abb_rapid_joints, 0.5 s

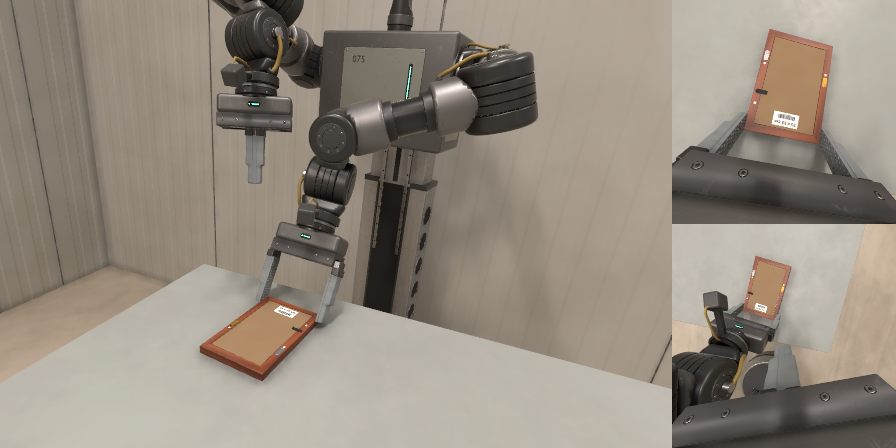R joints 112 -2 -115 77 -59 19 -41, 600 21 1020, 17 15 -97, 57 -82 -2, 0. L joints 85 15 -107 89 -65 -34 167, 625 122 838, 50 4 -86, 8 -100 0, 99. Torso joints 730. Camera 1044 426 1161, -82 -46 -34, -51 85 8
T_ROB_R: MoveAbsJ [112.5,-1.8,-114.6,77.5,-59.2,18.7,-41.2], vmax, fine, tool0;
T_ROB_R: g_MoveTo 0.0;
T_ROB_L: MoveAbsJ [84.7,14.9,-107.3,89.1,-64.6,-34.4,166.8], vmax, fine, tool0;
T_ROB_L: g_MoveTo 99.3;
Set_torso [729.6];

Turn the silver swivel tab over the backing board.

T_ROB_R: MoveAbsJ [112.1,-2.1,-114.6,77.0,-59.5,18.4,-40.0], vmax, fine, tool0;
T_ROB_R: g_MoveTo 0.2;
T_ROB_L: MoveAbsJ [89.0,15.1,-105.2,93.4,-70.1,-31.9,170.1], vmax, fine, tool0;
T_ROB_L: g_MoveTo 89.3;
Set_torso [730.8];
